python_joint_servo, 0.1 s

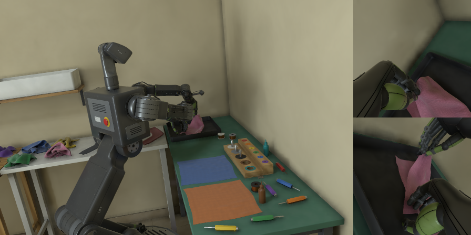R joints 70 -11 -93 67 -155 84 -91, 533 133 22, 15 -8 -99, 98 -9 15, 26, tips 15 26 124, 21 67 126, 4 67 125, -13 68 122, -28 69 109. L joints 86 12 -96 48 -124 68 -106, 701 148 87, 0 0 -100, -88 -48 0, 0, tips 12 -45 124, 22 -50 125, 3 -50 126, -13 -47 122, -28 -48 110. Torso joints 353. Base. Camera -694 -1220 663, 64 71 -29, 71 -69 -12
right.servo_j([1.218, -0.187, -1.631, 1.177, -2.703, 1.473, -1.581])
right.gripper.move(0.026)
right.move_thumb(0.015, 0.026, 0.124)
right.move_index(0.021, 0.067, 0.126)
right.move_middle(0.004, 0.067, 0.125)
right.move_ring(-0.013, 0.068, 0.122)
right.move_little(-0.028, 0.069, 0.109)
left.servo_j([1.496, 0.206, -1.682, 0.834, -2.168, 1.194, -1.844])
left.gripper.move(0.000)
left.move_thumb(0.012, -0.045, 0.124)
left.move_index(0.022, -0.050, 0.125)
left.move_middle(0.003, -0.050, 0.126)
left.move_ring(-0.013, -0.047, 0.122)
left.move_little(-0.028, -0.048, 0.110)
torso.move(0.353)
base.move(0.000, 0.000, 0.000)

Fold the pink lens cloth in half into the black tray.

right.servo_j([1.220, -0.190, -1.633, 1.173, -2.700, 1.473, -1.583])
right.gripper.move(0.033)
right.move_thumb(0.014, 0.019, 0.125)
right.move_ring(-0.013, 0.067, 0.122)
left.servo_j([1.496, 0.214, -1.683, 0.846, -2.170, 1.195, -1.839])
left.move_thumb(0.021, -0.084, 0.100)
left.move_index(0.018, -0.029, 0.114)
left.move_middle(0.005, -0.037, 0.119)
